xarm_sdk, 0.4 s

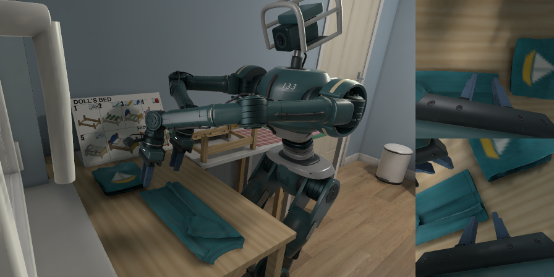R 442 -150 862, 29 0 -96, -10 -99 -3, 33. L 578 -94 863, 23 1 -97, -10 -99 -3, 33. Base. Camera 846 669 1312, -52 -78 -35, -84 54 5
right.set_servo_cartesian([442.2, -150.0, 862.0, -178.0, -16.5, -6.1])
right.set_gripper_position(257)
left.set_servo_cartesian([577.9, -94.4, 862.6, -178.1, -13.4, -6.3])
left.set_gripper_position(255)
base.move(0.0, 0.0, 0.0)

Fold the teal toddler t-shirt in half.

right.set_servo_cartesian([438.9, -131.6, 851.5, -180.3, -18.0, 3.4])
left.set_servo_cartesian([569.5, -118.3, 851.9, -179.7, -15.0, 3.0])
base.move(-0.2, 0.2, 0.0)
